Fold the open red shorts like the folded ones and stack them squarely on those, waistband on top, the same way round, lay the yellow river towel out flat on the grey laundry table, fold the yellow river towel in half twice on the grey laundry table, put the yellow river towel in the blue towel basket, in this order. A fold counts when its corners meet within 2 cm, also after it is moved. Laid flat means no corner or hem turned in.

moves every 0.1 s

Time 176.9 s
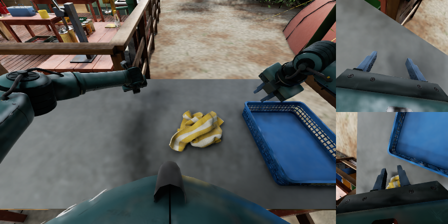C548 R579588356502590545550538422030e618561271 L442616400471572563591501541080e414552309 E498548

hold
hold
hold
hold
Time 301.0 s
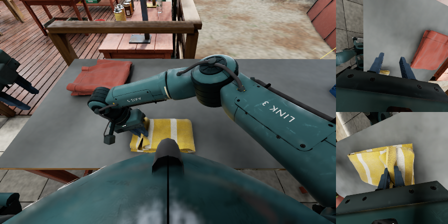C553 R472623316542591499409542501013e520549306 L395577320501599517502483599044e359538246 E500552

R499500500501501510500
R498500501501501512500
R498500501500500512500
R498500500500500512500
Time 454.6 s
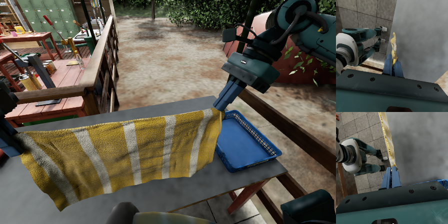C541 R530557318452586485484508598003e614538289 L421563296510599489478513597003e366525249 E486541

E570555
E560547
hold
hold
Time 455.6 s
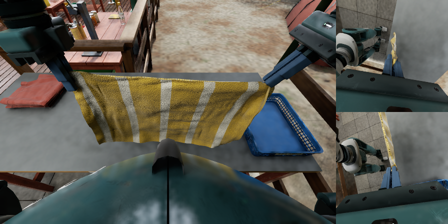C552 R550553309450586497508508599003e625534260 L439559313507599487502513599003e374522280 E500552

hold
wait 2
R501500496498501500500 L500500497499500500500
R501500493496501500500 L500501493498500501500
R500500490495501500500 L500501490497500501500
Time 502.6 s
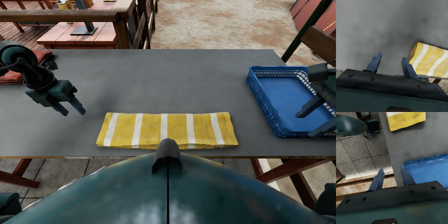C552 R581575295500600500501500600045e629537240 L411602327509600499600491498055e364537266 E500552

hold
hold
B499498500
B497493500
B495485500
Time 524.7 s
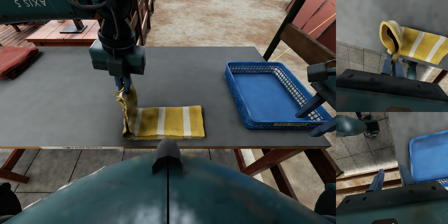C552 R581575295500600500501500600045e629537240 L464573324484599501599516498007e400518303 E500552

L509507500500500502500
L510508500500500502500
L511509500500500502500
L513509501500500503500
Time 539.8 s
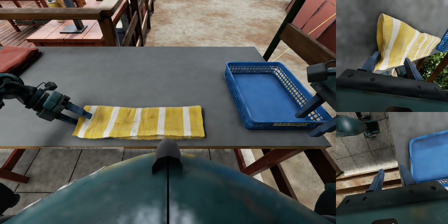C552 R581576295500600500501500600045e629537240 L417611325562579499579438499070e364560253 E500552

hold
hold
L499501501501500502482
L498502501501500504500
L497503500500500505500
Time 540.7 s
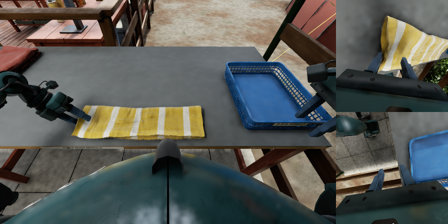C552 R581576295500600500501500600045e629537240 L415613325550587499587450498052e364560254 E500552

L497503500500500509500
L498503501500500509500
L498503500500500510500
L498503500500500510500
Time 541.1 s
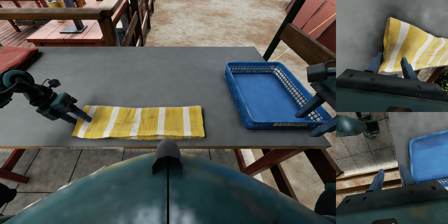C552 R581576295500600500501500600045e629537240 L414614325537593500593463498052e364561256 E500552

L499503500500500510500
L499503500500500509500
L500503500500500509500
L500503500500500509500
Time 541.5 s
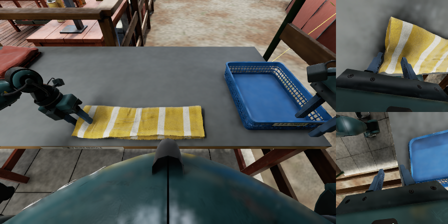C552 R581576295500600500501500600045e629537240 L414615325524597500597476498052e365562259 E500552

L499502500500500508500
L499501500500500507500
L500501500500500507500
L500501500500500506500
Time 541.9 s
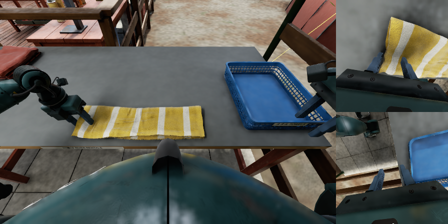C552 R581576295500600500501500600045e629537240 L414616325513599500599487498052e367564261 E500552

L500501500500500505500
L500501500500500503500
hold
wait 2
L500501500
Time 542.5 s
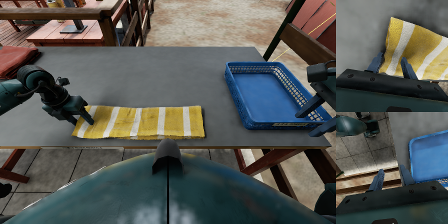C552 R581576295500600500501500600045e629537240 L414616325510600500600490498052e367564262 E500552

L500502500
L500503499
hold
L500502500
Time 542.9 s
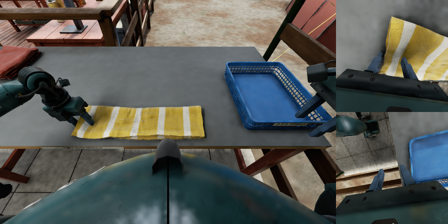C552 R581576295500600500501500600045e629537240 L414617325510600500600490498052e367564262 E500552

L501503501
L501503500
L500503500
L500503500
L500500500
hold
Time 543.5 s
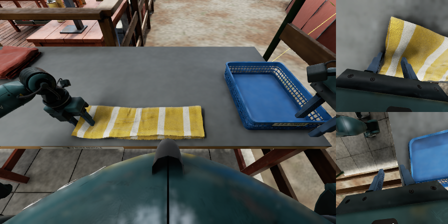C552 R581576295500600500501500600045e629537240 L414618325510600500600490498052e368565262 E500552

hold
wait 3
L500501500500500500490
L501502500500500499500
L502502500
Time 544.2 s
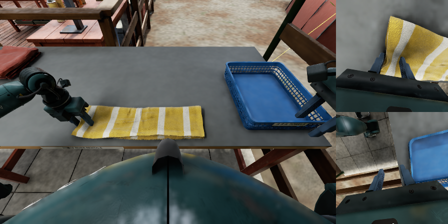C552 R581576295500600500501500600045e629537240 L414618325510599500599490498042e367565262 E500552

L501502500500500499500
L502503500500500498500
hold
hold
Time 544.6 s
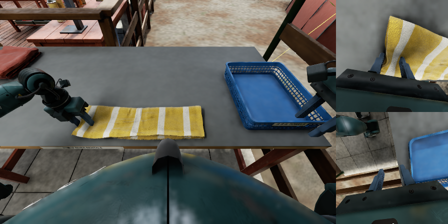C552 R581576295500600500501500600045e629537240 L414618325512599501599488498042e367565262 E500552

hold
L501503500500500500490
L502503500500500499500
L503503500500500498500
L502503500499500498500
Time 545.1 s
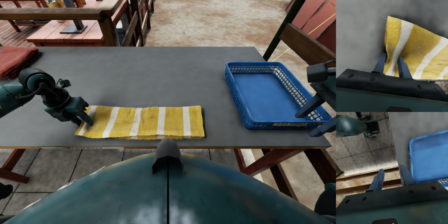C552 R581576295500600500501500600045e629537240 L415618325513599501599487498032e367565262 E500552

L502503500
L502503500500500499500
hold
hold
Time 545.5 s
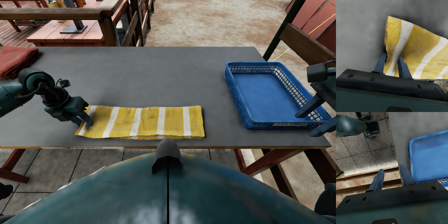C552 R581576295500600500501500600045e629537240 L415618325514599500599486498032e367565262 E500552

L502503500500500499490
hold
L502503500500500498500
L501504499500500498497
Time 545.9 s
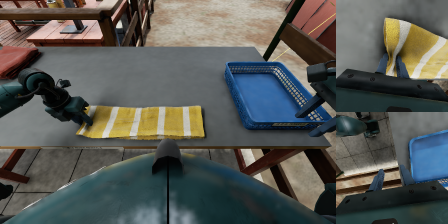C552 R581576295500600500501500600045e629537240 L415618325516599500599484498023e367565262 E500552

hold
hold
hold
hold
L500503500499501500490
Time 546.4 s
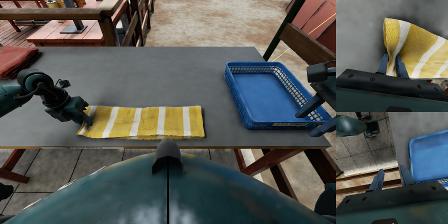C552 R581576295500600500501500600045e629537240 L416618325517598501598483498018e367565261 E500552

L500504500499501500490
L500504499500500500493
L499504499500499500493
L499504500499500500494
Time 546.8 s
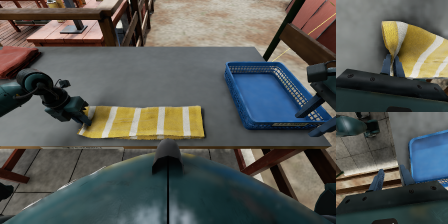C552 R581576295500600500501500600045e629537240 L416618326518598501598482498008e367564261 E500552

L499504500499500501495
hold
L500503499
L500503499500500500500
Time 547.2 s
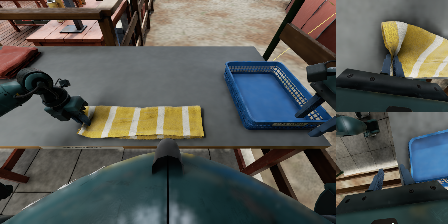C552 R581576295500600500501500600045e629537240 L416617325517598500598483498008e367565261 E500552

hold
hold
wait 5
L501498500
L502494499499500499500
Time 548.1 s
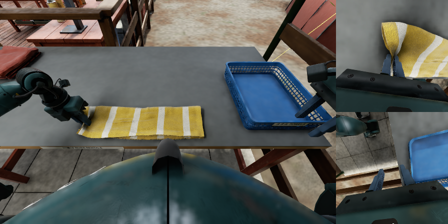C552 R581576295500600500501500600045e629537240 L416617325518598500598482498008e367564261 E500552

L503490499499500498500
L504487500500500498500
L505485500500500497500
L506483500499500497500
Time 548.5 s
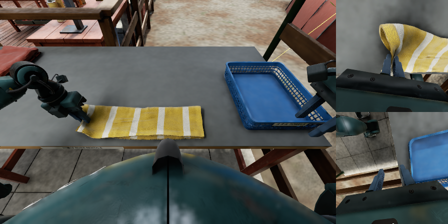C552 R581576295500600500501500600045e629537240 L418611325521598500598479498008e367563262 E500552

L507482500499500497500
L509482500
L510482500
L511483500500501501500
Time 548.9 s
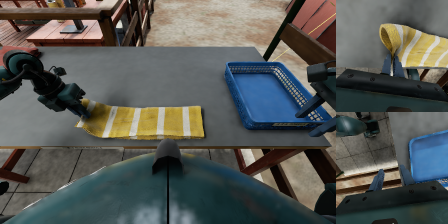C552 R581576295500600500501500600045e629537240 L421604325523597499597477499008e367563264 E500552

L511483500500501502500
L511484499500500502500
L512485499500500502500
L512486500
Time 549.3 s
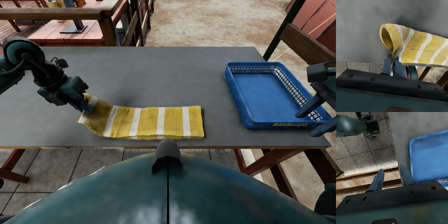C552 R581576295500600500501500600045e629537240 L427597325520598499598480498008e370563269 E500552

L512488501500500501500
L511489500500500502500
L510491500
L508492500500500501500e504497509
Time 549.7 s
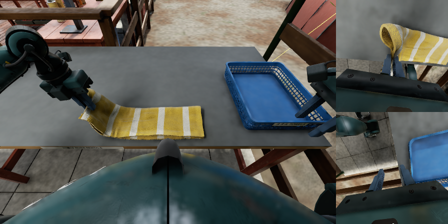C552 R581576295500600500501500600045e629537240 L431592325518598499598482498007e372564274 E500552

L505496500e501496505
hold
hold
hold
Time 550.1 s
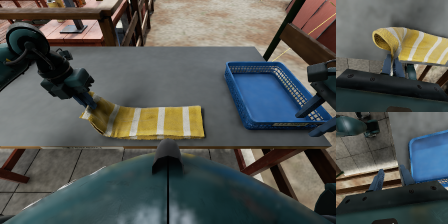C552 R581575295500600500501500600045e629537240 L432591325517598499598483498007e373563275 E500552

hold
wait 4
L503496500500500501500
L505493500500500502500e503494508
L507491500500500502500e503492509
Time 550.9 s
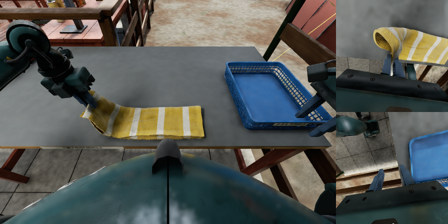C552 R581575295500600500501500600045e629537240 L433590325517599499599483498007e373562277 E500552

L508490499500500502500e503492509
L509489499e503490510
L510489500500500502500e503488511
L510489500500500502500e504486512
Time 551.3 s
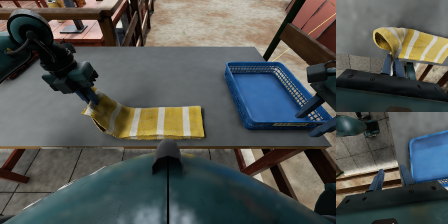C552 R581576295500600500501500600045e629537240 L437586325513599499599487498007e375558281 E500552

L511489499500500503500e504485512
L512489499500500503500e506486513
L513489500500500503500e509486515
L514490500500500503500e508485514
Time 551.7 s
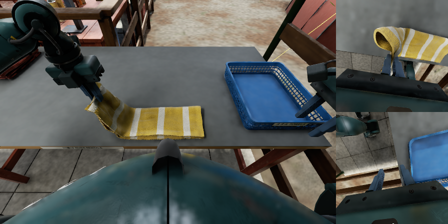C552 R581576295500600500501500600045e629537240 L442581325509600500600491498007e377552286 E500552

L515490500500500503500e510484515
L516490499500500503500e511483515
L517491499500500504500e511483515
L518492500500500505500e515481517
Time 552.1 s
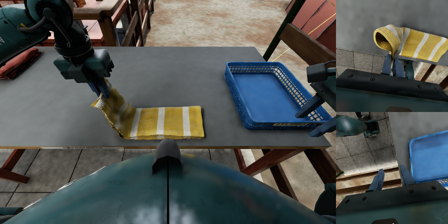C552 R581576295500600500501500600045e629537240 L449577324504600500600496499007e382544293 E500552

L519492500500500506500e518479519
L521492500500500507500e521478519
L522493499500500507500e524479519
L522494499500500507500e525476517
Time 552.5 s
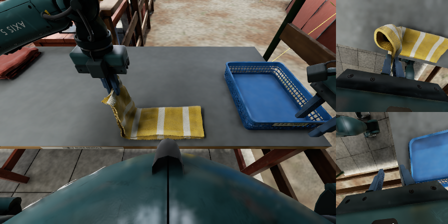C552 R581576295500600500501500600045e629537240 L456574324496600500600504499007e391536300 E500552

L521497499500500507500e525478515
L521500500500500507500e527479514
L520504500500500507500e526480512
L519510499500501506500e525483510
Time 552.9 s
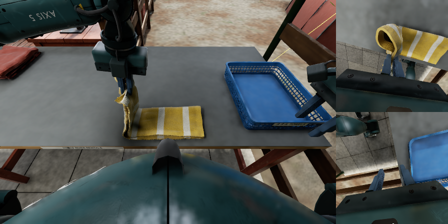C552 R581576295500600500501500600045e629537240 L466574324485599500599515499007e402526306 E500552

L519514499500501506500e527487510
L518516499500500506500e527493510
L518517500500500506500
L518518500500500506500
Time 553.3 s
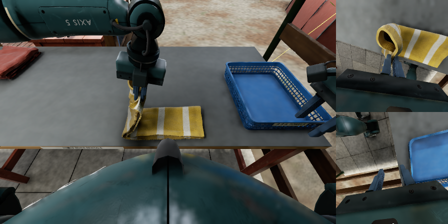C552 R581576295500600500501500600045e629537240 L473579323477597500597523498007e413523310 E500552

L518517499500500505500
L518515499500500505500
L517515499500500504500
L517515500500500504500
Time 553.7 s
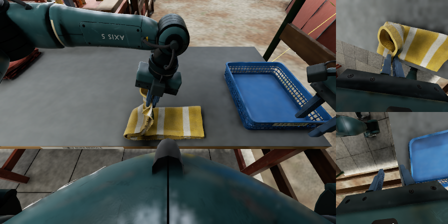C552 R581576295500600500501500600045e629537240 L481587323469595500595531498007e425526313 E500552

L516515500500500503500
L516514499500500503500
L516514499500500504500
L516514500500500504500e525501501
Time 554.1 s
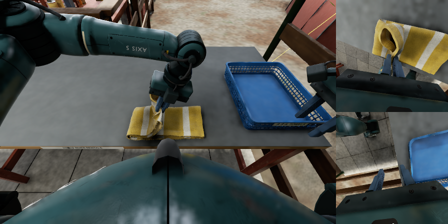C552 R581576295500600500501500600045e629537240 L488593323464593500593536499007e435529315 E500552

L515513500500500503500e526497500
L515512500500500503500e522498499
L514511500
L514511500500500502500
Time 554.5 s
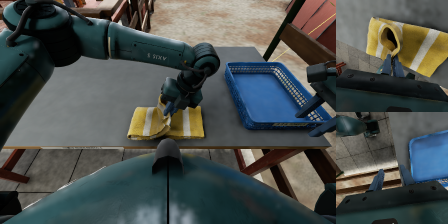C552 R581576295500600500501500600045e629537240 L495599323460592500592540499007e444530315 E500552

L513511500
L513511499500500502500
L513509500
L512508500500500501500
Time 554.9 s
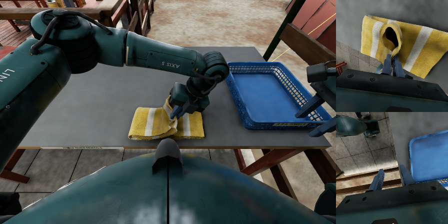C552 R581576295500600500501500600045e629537240 L500603323458591500591542499007e452533314 E500552

L511508500500500501500
L510508499
L510507500500500501500
L510506500500500502500
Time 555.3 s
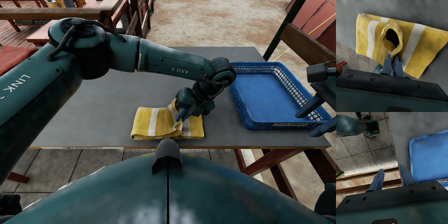C552 R581576295500600500501500600045e629537240 L505606323457590500590543499007e457536313 E500552

L508506500
L505503500
hold
L500500500
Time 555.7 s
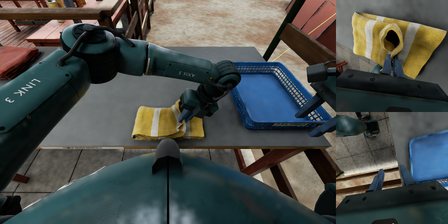C552 R581576295500600500501500600045e629537240 L507608323456590500590544499007e460537312 E500552

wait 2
L501500500
L503500500
L504501500
L504501500
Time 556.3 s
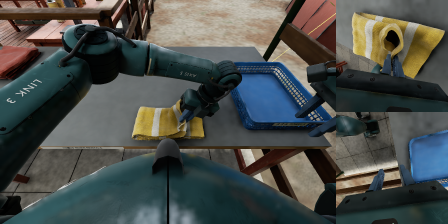C552 R581576295500600500501500600045e629537240 L508608323456590500590544499007e461537312 E500552

L505501500
L506501500
L506501500
L506501500
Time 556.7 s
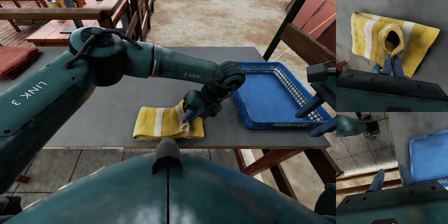C552 R581576295500600500501500600045e629537240 L510608323456590500590544499007e463538311 E500552

L506501500
L506501500
L505501500
L505501500
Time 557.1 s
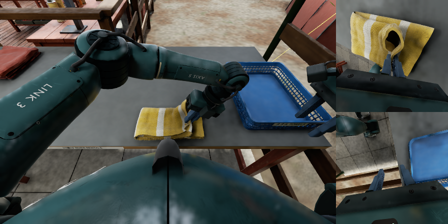C552 R581576295500600500501500600045e629537240 L513609323456590500590544499007e466539310 E500552

L504501500
L504500500501501500500
L502500500
hold
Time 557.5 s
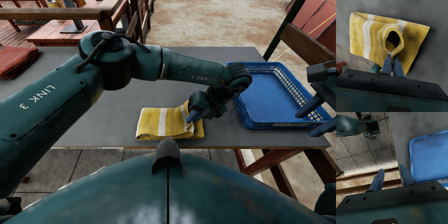C552 R581576295500600500501500600045e629537240 L514609323456590501590544498007e467539309 E500552

hold
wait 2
L501500501499500500540
L502500501499500499540
L503499500500500499540
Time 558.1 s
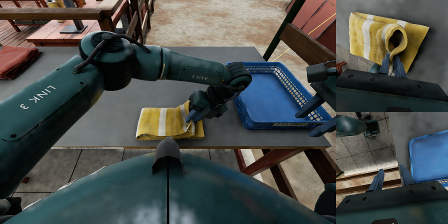C552 R581576295500600500501500600045e629537240 L515609323457590501590543498019e468539309 E500552

L503499499500499498500
L504499500500499498500
L504500500500500498500
L504500500500500498500
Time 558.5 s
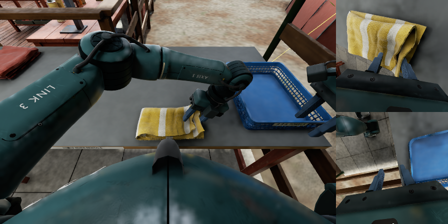C552 R581576295500600500501500600045e629537240 L516609323459591500591541499049e468539309 E500552

L503499500
hold
hold
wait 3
L502500500500500499500
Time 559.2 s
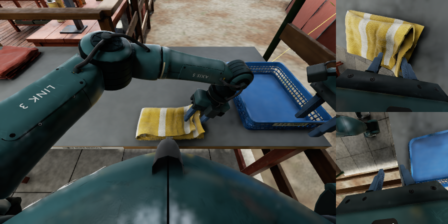C552 R581576295500600500501500600045e629537240 L517609323460592500592540499049e468539309 E500552

L504500500500500498500
L505500500500500497500
L506500500500500497500
L506499500500500496500
